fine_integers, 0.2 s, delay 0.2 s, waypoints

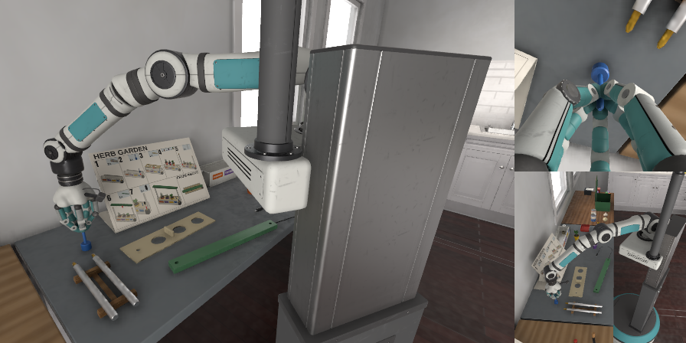R 432 604 87, 0 0 -100, 0 100 0, 2, tips 0 -9 146, 9 -3 147, 5 7 147, -5 7 147, -9 -3 147. Base. Camera -406 353 547, 87 -35 -35, -36 -93 4
43249,60444,8700,5,31407,-21,218,0,-949,14630,863,-274,14727,533,709,14707,-532,716,14683,-870,-256,14699,0,0,0

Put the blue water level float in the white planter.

43161,60225,9272,-7,31426,5,0,0,230,13909,-1077,391,13336,-637,-927,13343,637,-834,13341,963,385,13412,0,0,0
